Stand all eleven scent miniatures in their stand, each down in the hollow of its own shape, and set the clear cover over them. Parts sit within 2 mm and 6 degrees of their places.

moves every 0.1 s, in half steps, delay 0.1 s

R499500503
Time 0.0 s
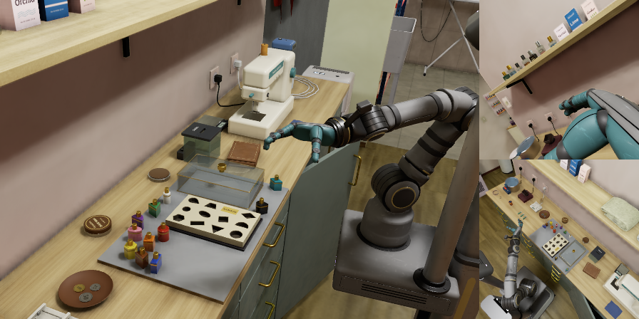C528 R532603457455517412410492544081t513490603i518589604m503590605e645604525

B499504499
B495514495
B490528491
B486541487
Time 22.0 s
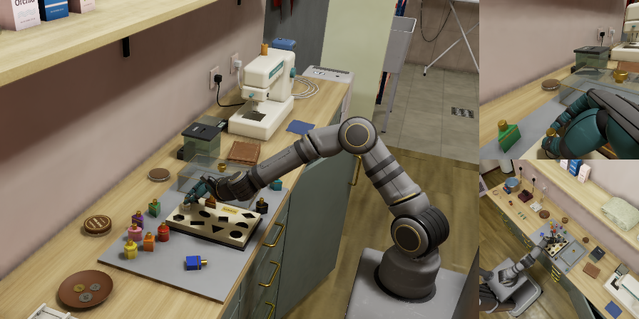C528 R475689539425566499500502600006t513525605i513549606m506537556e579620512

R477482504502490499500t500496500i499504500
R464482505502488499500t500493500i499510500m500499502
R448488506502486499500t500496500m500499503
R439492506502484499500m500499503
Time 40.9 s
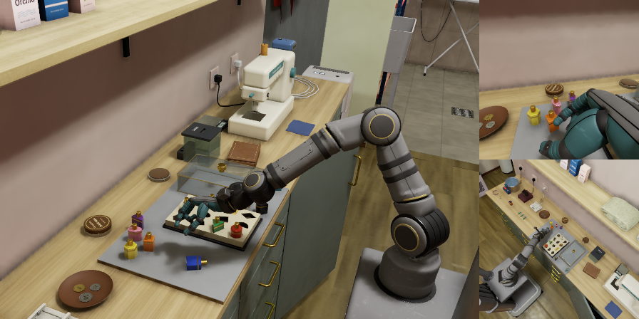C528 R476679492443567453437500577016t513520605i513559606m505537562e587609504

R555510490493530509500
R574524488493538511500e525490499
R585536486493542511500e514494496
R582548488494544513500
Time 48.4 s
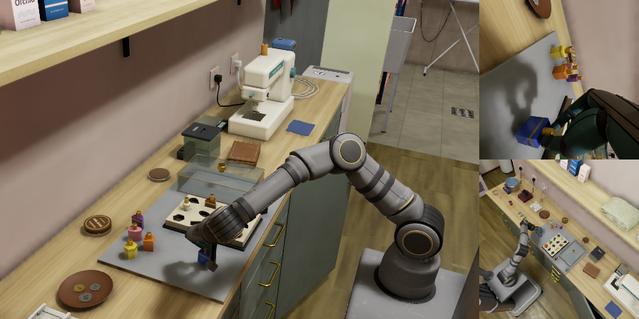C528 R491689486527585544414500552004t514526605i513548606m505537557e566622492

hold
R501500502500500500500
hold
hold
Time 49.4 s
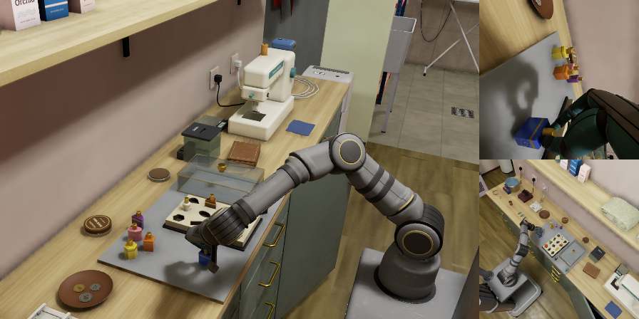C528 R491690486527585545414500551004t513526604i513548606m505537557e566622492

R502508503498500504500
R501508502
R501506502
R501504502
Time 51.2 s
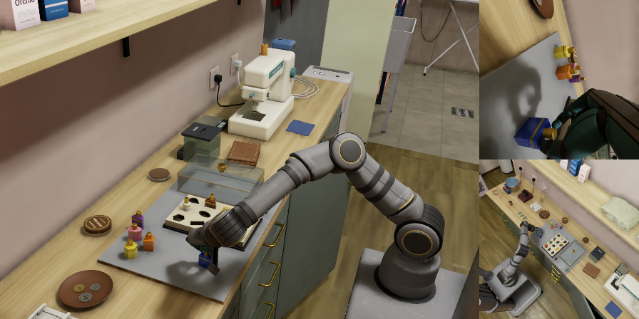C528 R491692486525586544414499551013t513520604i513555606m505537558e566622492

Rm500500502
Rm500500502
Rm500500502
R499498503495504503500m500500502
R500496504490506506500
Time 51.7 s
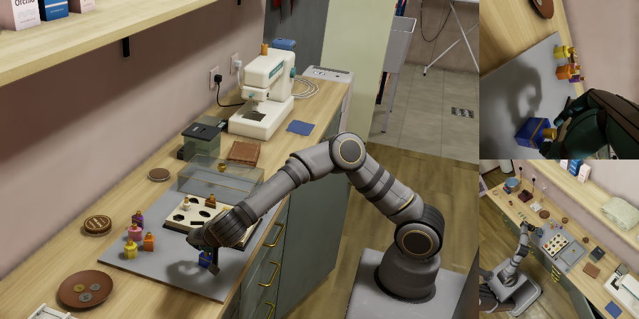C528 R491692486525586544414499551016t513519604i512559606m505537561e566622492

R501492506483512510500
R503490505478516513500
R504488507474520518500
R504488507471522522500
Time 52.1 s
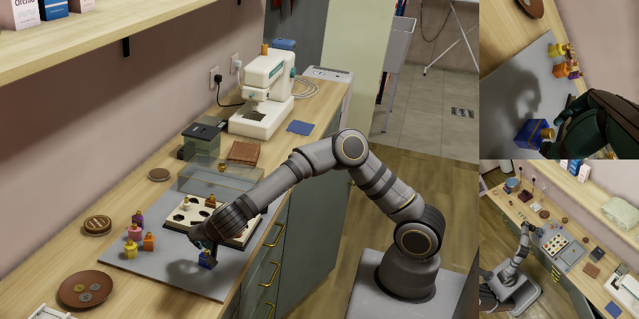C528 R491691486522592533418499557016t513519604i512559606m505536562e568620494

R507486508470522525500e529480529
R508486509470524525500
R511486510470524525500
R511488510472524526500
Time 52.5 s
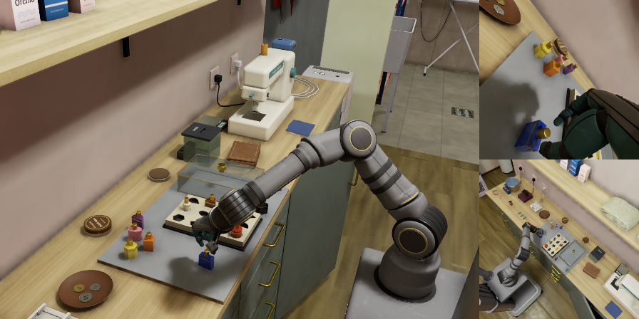C528 R492689487511598513427499568016t513519604i512559606m505536562e573617499

R512488509473522528500
R514490508474522530500
R513490506474524530500
R515492505476524531500
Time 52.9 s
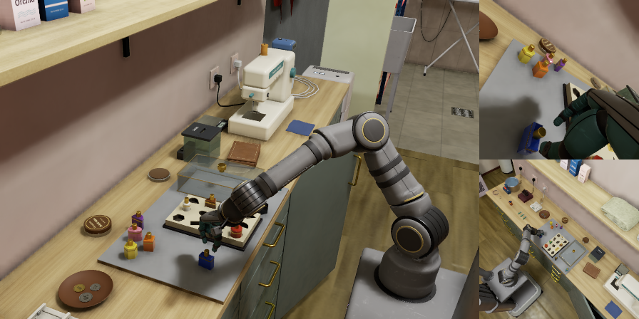C528 R493687488494600496437499578016t513519604i512559606m505536562e580612502

R515492505477524532500
R517494506480524533500
R517496506480524533500
R519498505480524533500
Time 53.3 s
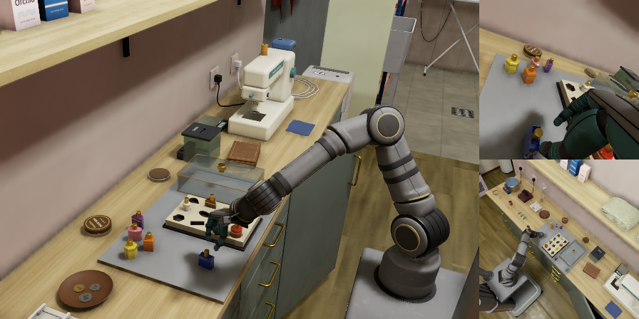C528 R495686488474595486449499586016t513519604i512559606m505536562e587607501

R518500503481522535500
R518500503484522535500
R516502504484524535500
R515504502486524534500
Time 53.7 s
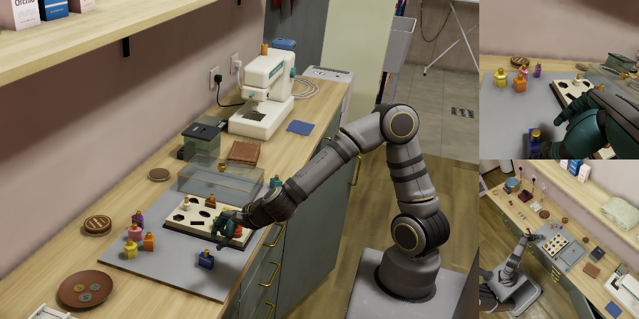C528 R498686488452586481462499592016t513519604i512559606m505536562e593603497

R513504502489520532500
R507504500491516528500
R503504501493512520500
R500504500496508512500
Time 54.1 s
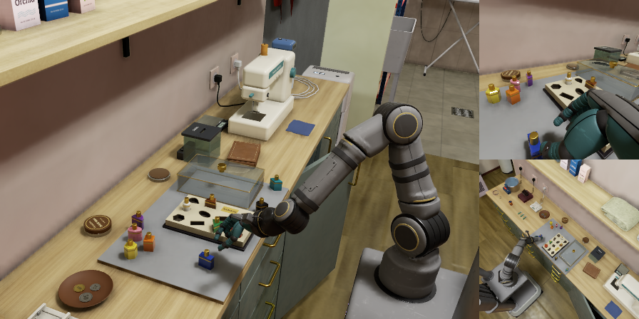C528 R499686488435574482473499596016t513519604i512559606m505536562e594602494

R501502502497506507500
hold
hold
hold
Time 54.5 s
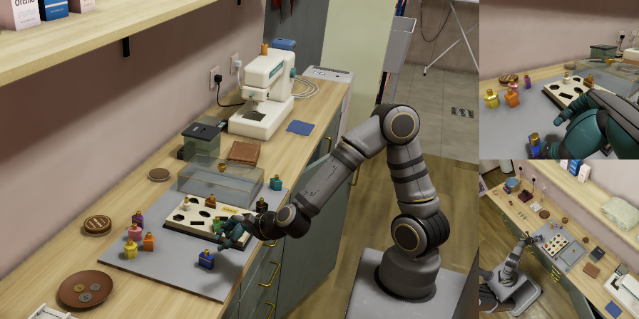C528 R499686488431571483476500597016t513519604i512559606m505536562e593603495

R487508498
R476518496
R468526493
R468528493
R475522494
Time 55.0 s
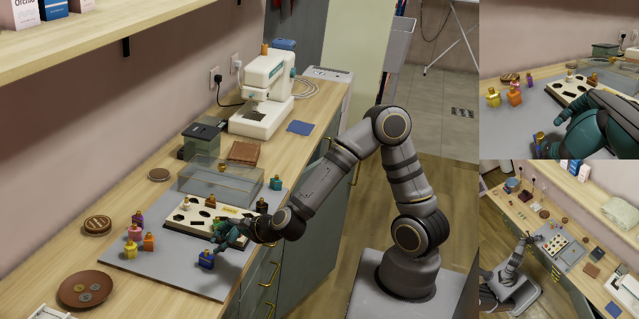C528 R496689488431571483476500597016t513519604i512559606m505536562e588606498

R484516496
hold
hold
hold
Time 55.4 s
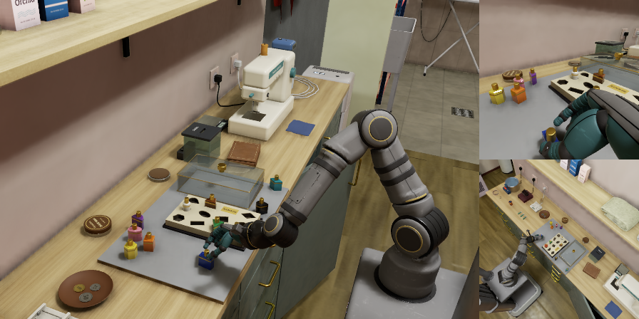C528 R493692487431571483476500597016t513519604i512559606m505536562e583609500

hold
Rt500505500i500493499
R498498501
Ri501494500
Rt500504500i501495500
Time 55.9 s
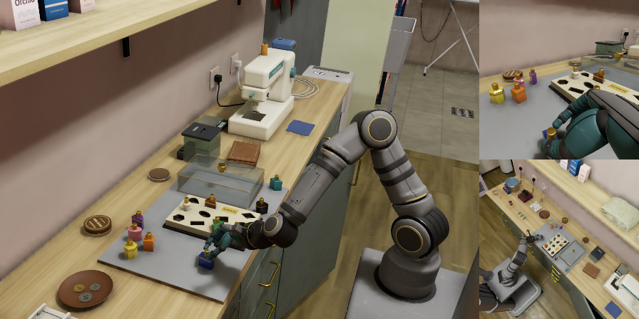C528 R493692487431571483476500597010t513523604i513554605m505536562e583609500

Ri501496500
Rt500503500i500495500
Rt500504500i500495500
Rt500504500i500498500
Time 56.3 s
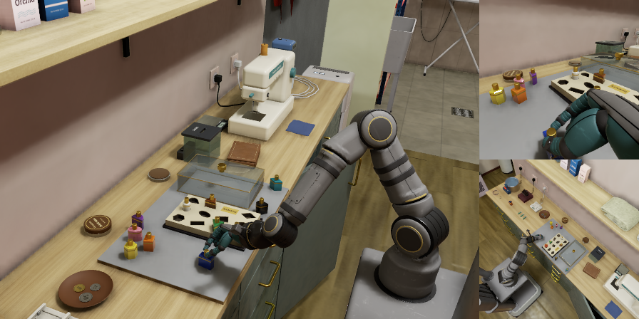C528 R493692487431571483476500597005t513526604i513549606m505537562e583609500

Rt500503499i501496498
Rt500506498i501493497m500500497
R499496503500496500500
R499486505500492500500t500507498i501493498
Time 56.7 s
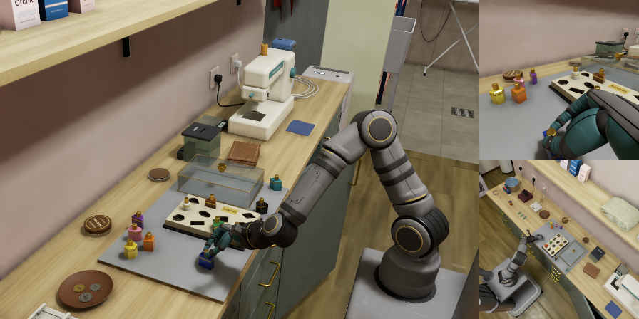C528 R493692487431571483476500597003t513527604i513548605m505537561e583609500

R495476519500486500500t501507498m500500497
R491470536500480500500e540484509
R486468558500474500500m500500497e547486516
R480470580500468500500e545492524
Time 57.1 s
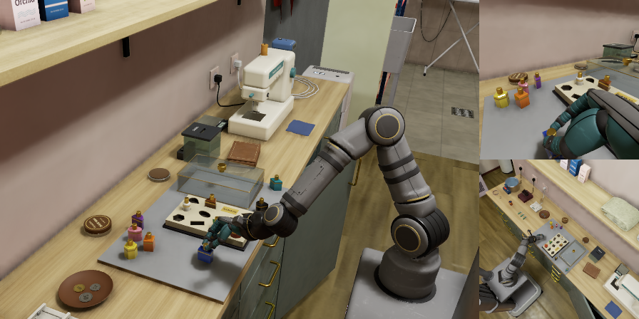C528 R491688490433571477467500594003t513527604i513548605m505537558e587607500

R477476598500466500500e538500536
R475482610500464500500m500500498e528512551
R475488610500466500500e520524560
R477492602500466500500
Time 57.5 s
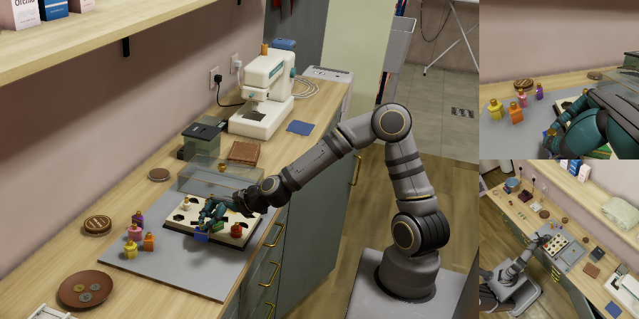C528 R487684506440571464449500586003t513527604i513548605m505537555e594607506

R480496587500468500500
R483500569500472500500
R489502551500478500500
R492504533500486500500
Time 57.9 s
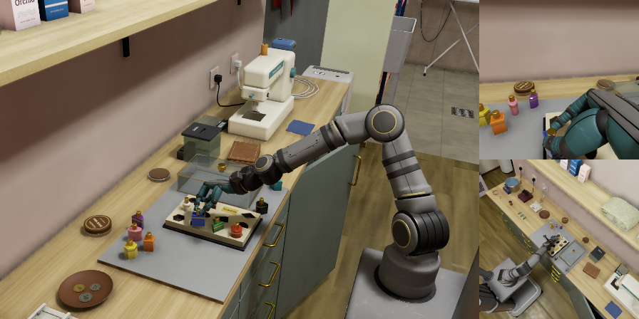C528 R484684520448571453433500575003t513527604i513548605m505537555e595612515

R495504519501492502500
R498502508
hold
hold
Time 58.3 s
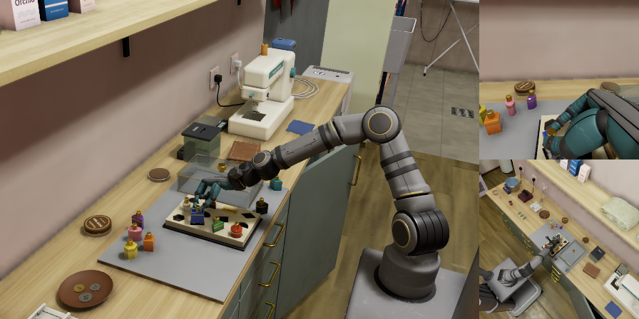C528 R483684524450571451430499571003t513527604i513548605m505537555e595616519

hold
hold
hold
R499500498
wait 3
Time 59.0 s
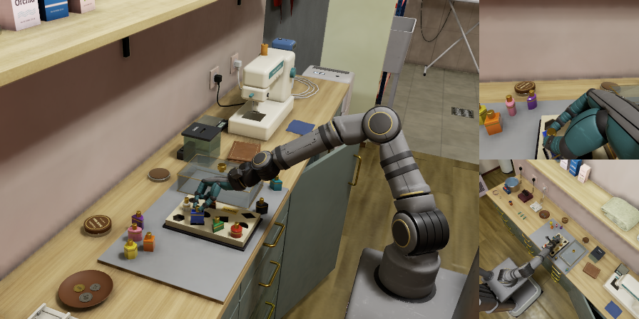C528 R483684523450571451430499571003t513527604i513548605m505537555e595616519

R500500500497498499500
R500502500497496499500
R499506503497494499500
R499508503
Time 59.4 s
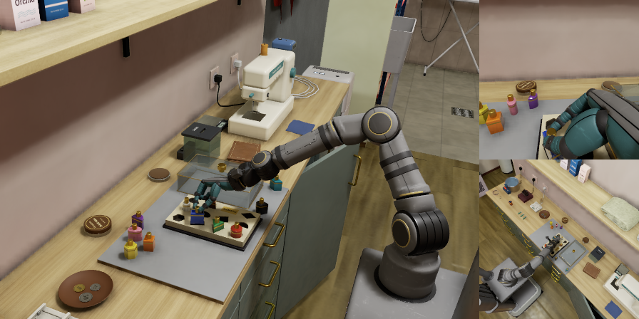C528 R483685523451571449429500570003t513527604i513548605m505537555e595616519

R499510503
R500512500
R500514500
R500514500
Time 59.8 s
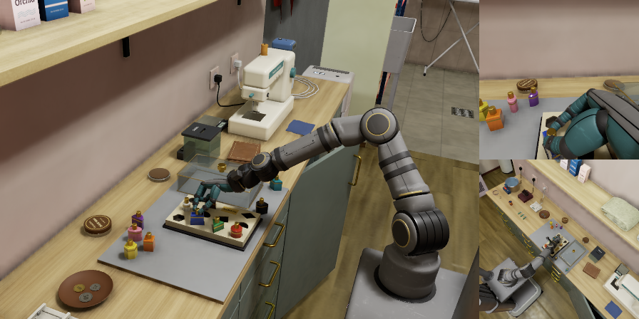C528 R483687523451570448428501569003t513527604i513548605m505537555e595618521

R500514500
R500512500
hold
hold
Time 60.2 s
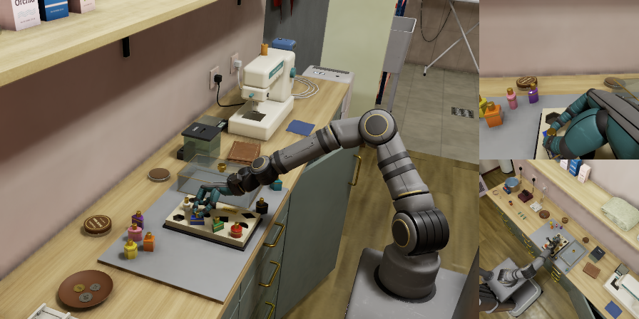C528 R483689523451571448428501569003t513527604i513548605m505537555e594619523

R500502500
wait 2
R500500500t500504499i501495499
Rt500501500i500499500
Rt500499500i500501500
R498498501t500498500i500501500
R495494496500506500500t500498500i500502500
R489488490500512500500t500497500i499503500
R477486477498522501500t500494500i499509500m500500502
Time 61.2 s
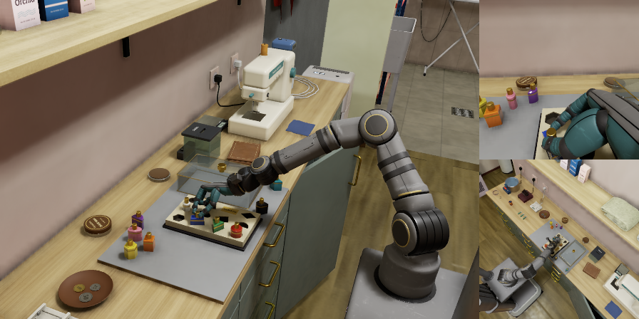C528 R483689523451570449428501570006t513525604i514550606m505537555e594619523

R463486462498530501500m500500504
R447488446499536503500t500497500
R433488435501540502500m500501503
R429492433501542502500m500501503e426496419
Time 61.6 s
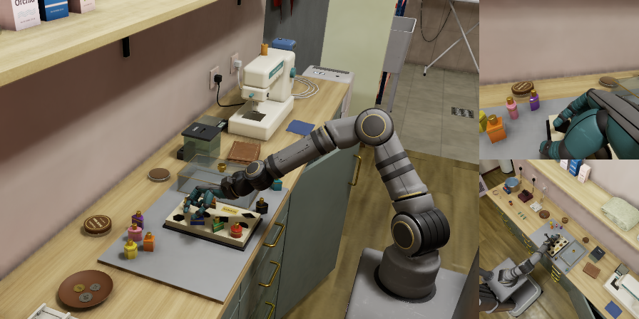C528 R477687518443570456440501580015t513520604i513558606m506537558e588615514

R433494435499544503500m500500502e432510433
R447500446499538503500m500500502
R460502456501532502500
R473504470501522502500m500500501
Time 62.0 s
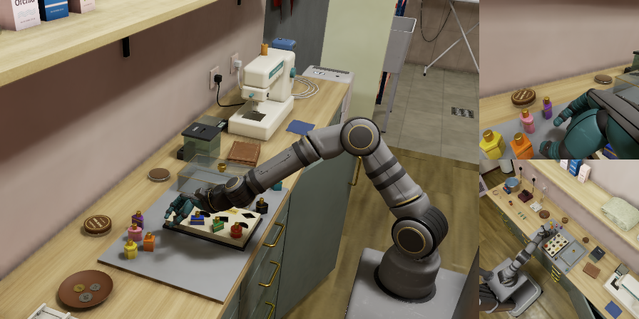C528 R465686507433569472462501592016t513520604i513559606m506537561e576616502

R481504481500516500500
Rm500499501
hold
hold
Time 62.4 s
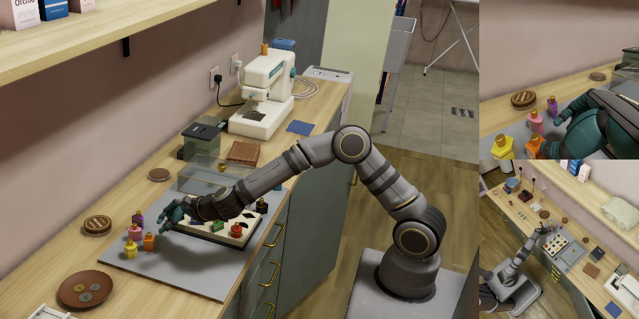C528 R461687503430569480472500596016t513520604i513559606m506537562e571619499

hold
hold
hold
R499498503
R500498504
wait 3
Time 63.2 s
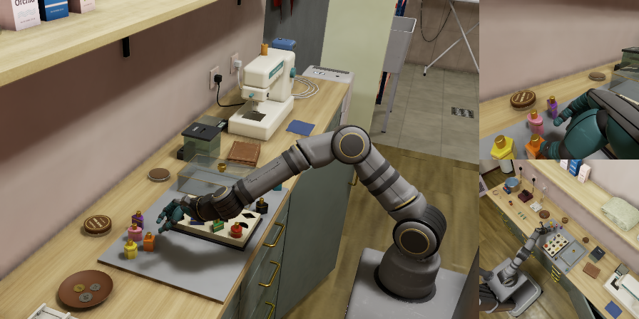C528 R461686503430569480473500596016t513520604i513559606m506536562e571619499

R489510497
R478518494
R469526491
R469526491
R477522493
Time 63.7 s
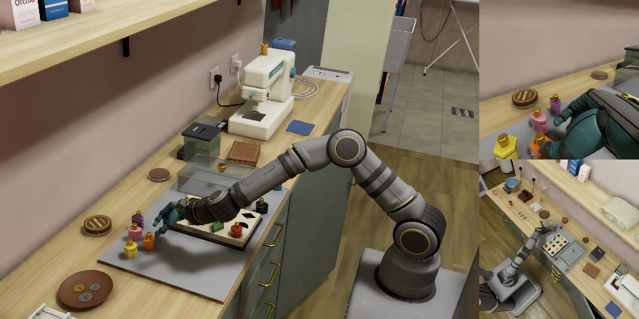C528 R458689502430569480473500596016t513520604i513559606m506536562e568622499

R484514496
hold
R496502500
R500500500
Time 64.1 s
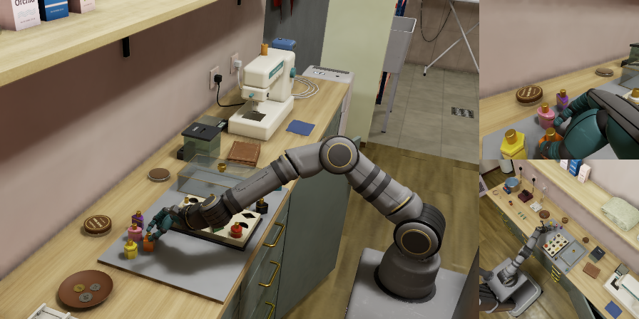C528 R454692501430569480473500596016t513520604i513559606m506536562e565626498

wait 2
Rt500503500i500495499
Rt500505500i500493499
Ri500494500
Rt500504500i501496500
